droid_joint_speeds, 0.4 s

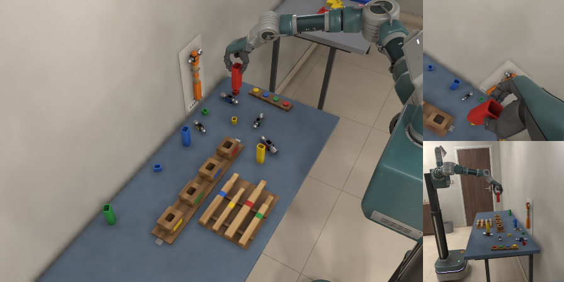R joints 99 56 -110 78 -100 44 -151, 677 -327 413, 1 0 -100, 100 1 1, 25, tips 15 26 124, 24 66 125, 7 66 125, -10 43 56, -22 42 51. Torso joints 842. Base. Camera 100 661 1304, 39 -54 -74, -84 -54 -4

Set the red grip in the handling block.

[0.00, 0.00, 0.00, 0.00, 0.00, 0.00, 0.00, 0.89, 0.000, 0.000, 0.000, 0.002, 0.003, 0.002, 0.000, 0.000, 0.000, 0.000, 0.000, 0.000, 0.000, 0.000, 0.000, 0.000, 0.006, 0.151, -0.028]
